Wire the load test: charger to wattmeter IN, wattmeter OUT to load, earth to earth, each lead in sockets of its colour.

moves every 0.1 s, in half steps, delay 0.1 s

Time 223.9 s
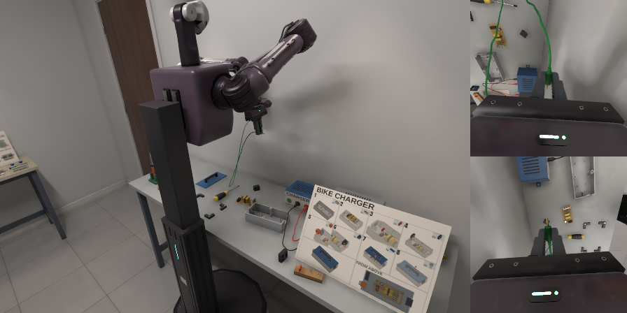C524 R522611548511599502436509424011e554506499 L519602591523597503558484580012e435525615

R605512480499450489500 L466462484498454499500e483440480
R607508486496450489500 L464500514500450497500e478476495
R609506493496450489500e527518444 L469536545497456497500e475514510
R609504496496450489500e538542438 L476560564497466497500e479534519
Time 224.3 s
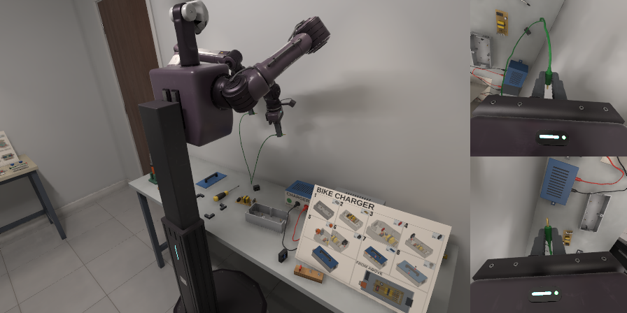C524 R546613544517598507471511405011e561506485 L512596591522597510527484595012e431512611

R608504485495450488500e536548434 L477570570498472496500e477540520
R604502471495450488500e531548427 L477566567501472496500e475548520
R596498456495450488500e524550417 L471562565501468496500
R592496442495450485500e513542411 L462556565500466494500
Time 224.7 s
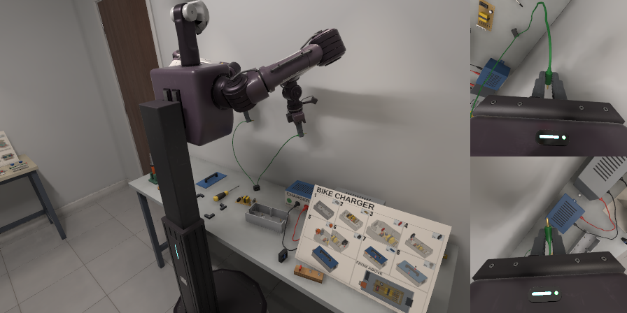C524 R570614540522597510509509401011e569515469 L507612607522597513504485599012e425521615

R586492434495454485500e505542409 L449542565500460494500
R578492428493456486500 L438528566499454492500
R571492421492458488500 L428506559499452489500
R568490418492460488500e477546404 L417486550499450489500
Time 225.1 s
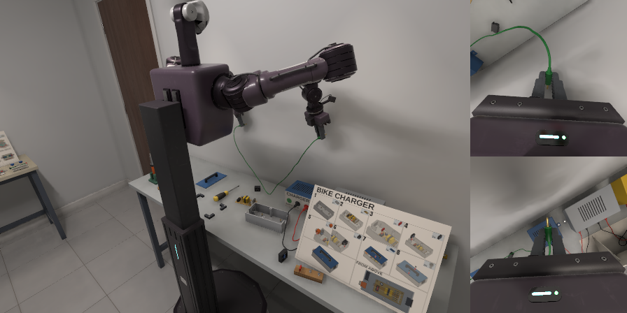C524 R589613525527595515543502410011e569525446 L496620621522596520471487595012e413528617

R563490417492462488500e474556417 L419468536499454492500
R557492422492466488500 L428460522499462492500
R545494439495474490500 L446464514500472494500
R534496458495482493500 L464474508500482497500
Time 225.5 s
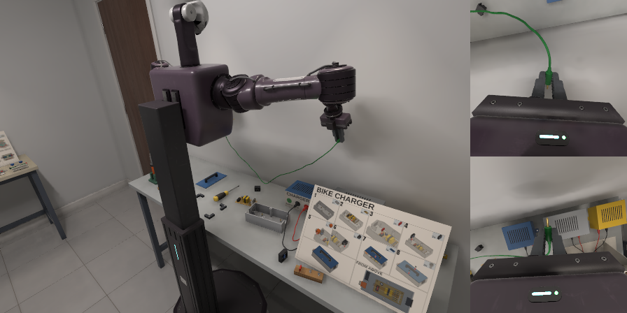C524 R602612507531594517565493425011e563537426 L479614629522594526441491580012e394532614

R517498480495490496500 L485488505500490497500
R505498497498496499500 L495498503
R499498502
hold
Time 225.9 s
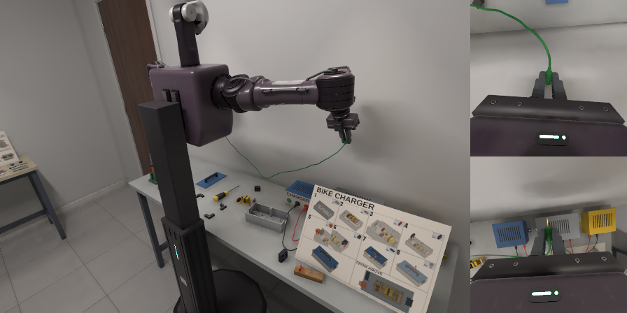C524 R606611503531593518570490429011e560540422 L476611630521594527436492576012e389533612

hold
hold
R496498499 L498498496
R496498499 L497498497
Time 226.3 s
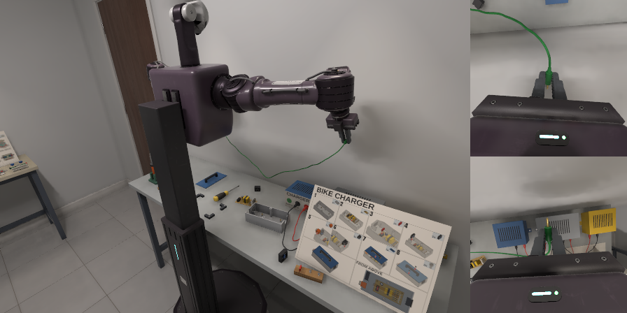C524 R606611503531593518570490429011e560540422 L476611630521594527436492576012e389533612

hold
hold
hold
hold
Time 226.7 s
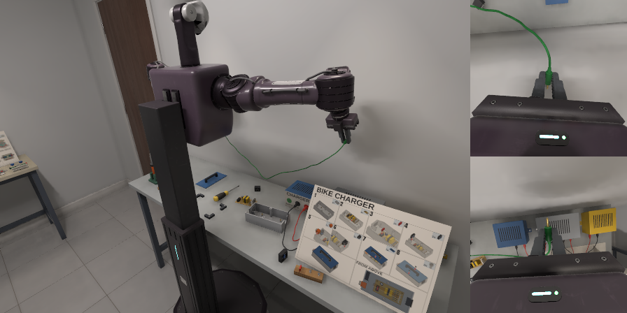C524 R606611503531593518570490429011e560540422 L476611630521594527436492577012e389533612

hold
hold
hold
hold
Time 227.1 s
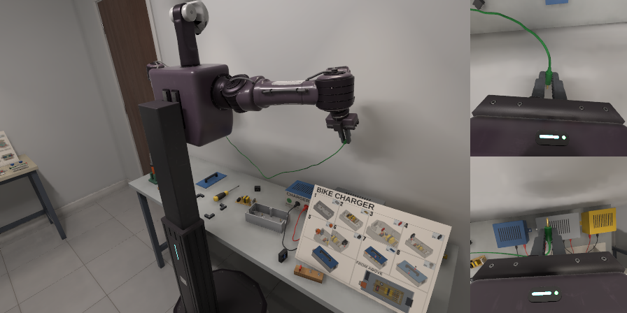C524 R606611503531593518570490429011e560540422 L476611630521594527436492577012e389533612

hold
hold
hold
B499497500
B498490501
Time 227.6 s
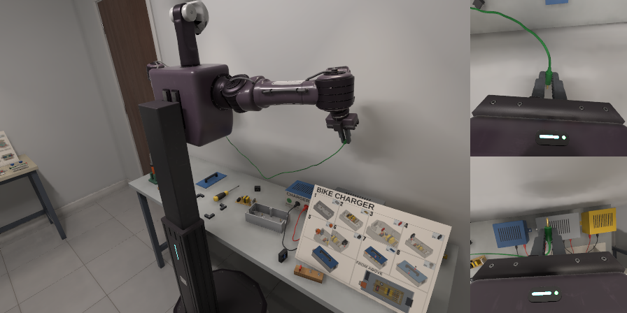C524 R606611503531593518570490429011e560540422 L476611630521594527436492577012e389533612

B496481501
B493472502
B491464503
R504500490 B490457503
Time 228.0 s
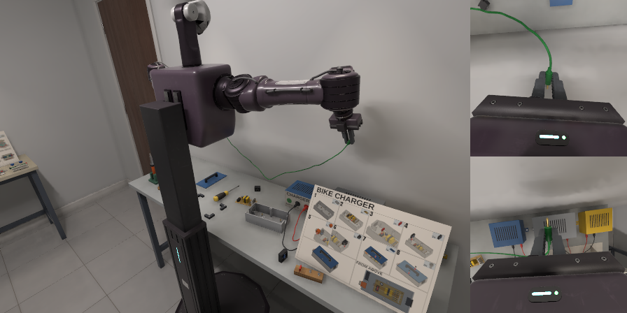C524 R609611499532593517570489430011e564540415 L479612625521594527436493576012e392533605

B489451503
B487447504
B487444505
B487443505
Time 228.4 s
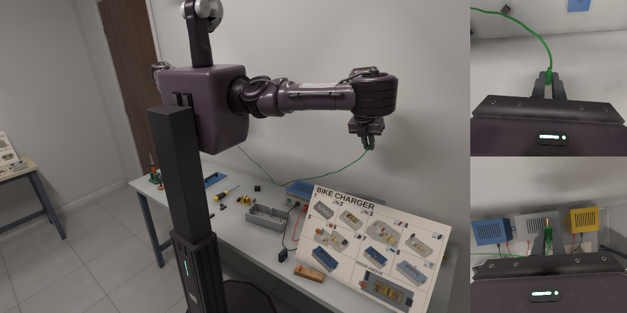C524 R622611481531593518571490430011e577540398 L490611605521594527435492576012e403533586

B487444504
B487445504
B488448504
B489453503
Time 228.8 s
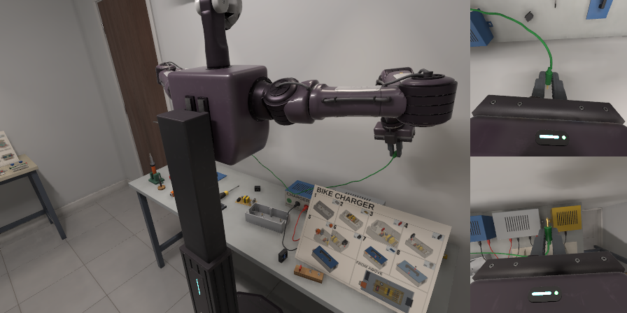C524 R636611461531593519572490431011e593540378 L502611584520594528434492575012e416533564

B490460503
B492467502
B494475502
B496484501
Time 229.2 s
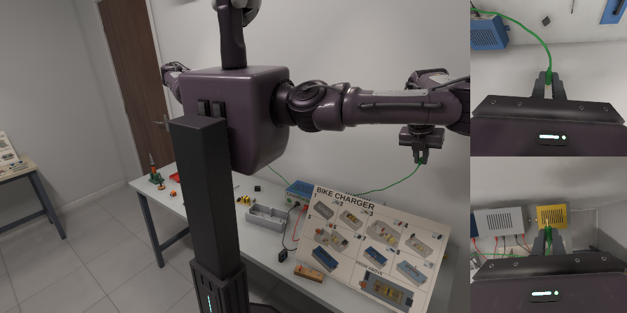C524 R647611446530593519573490432011e604540364 L512611568520594528433492574012e425533547

B498493501
hold
hold
hold
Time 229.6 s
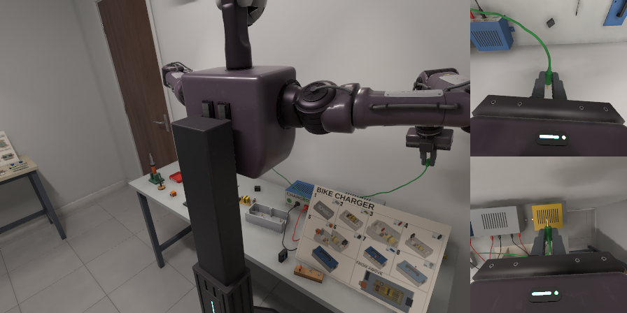C524 R649611444531593519573490432011e607539360 L514611564520594528433492574012e427533543

hold
hold
hold
hold
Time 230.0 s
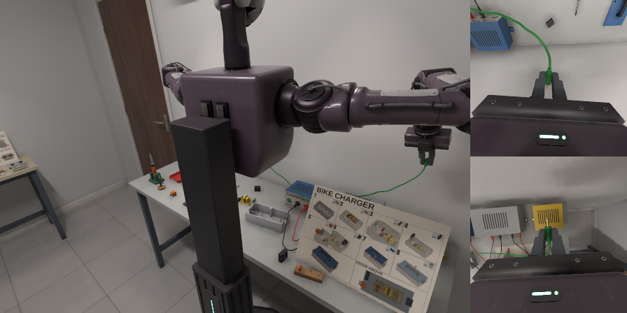C524 R649611444531593519573490432011e606540360 L514611565520594528433492574012e427533543

hold
R501516496497500503500 L510514488497498500500
R509536489496500507500 L528530474494496500500
R517556483497500513500 L547544464493496502500
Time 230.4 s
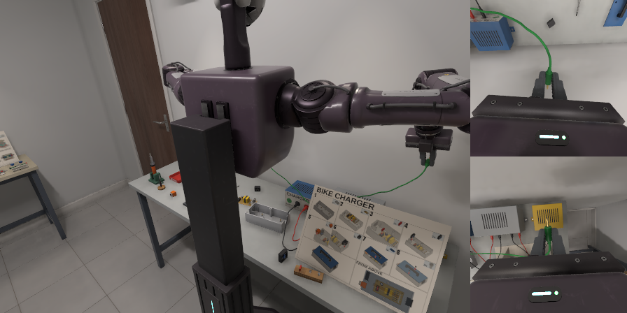C524 R649613443530594518573490432011e607540361 L515612563520594527432493573012e429533544

R522568477495500515500 L559552453493494502500
R521578473495500515500e514510520 L564558447492494501500
R515580471495500515500 L561560444490494502500e595506519
R508580470494500513500 L554564444490494502500
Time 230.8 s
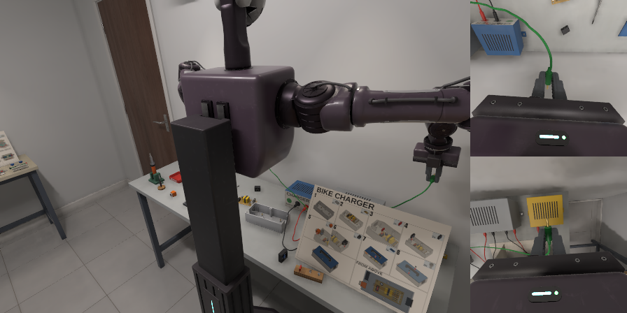C524 R654628439519597515574496432011e609541364 L527624554517596522429496571012e446533550

R503578469495500512500 L547566445492494501500
R496580468495500509500 L537572445493496499500
R492580467495500506500 L527576444494498500500
R488578465496500505500e509524521 L517580443496498502500e563542494
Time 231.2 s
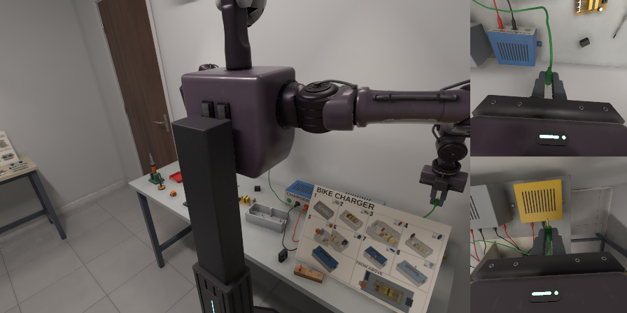C524 R656647432510599511574500432011e612543369 L539640542515597517426499568012e465539551

R485578466496500505500e505534515 L510582443496500502500e557546489
R483578464495500503500e507530522 L504584443496500502500e543568487
R485578466495500503500 L501586443497500503500e533576486
R487574473497500503500 L500584448
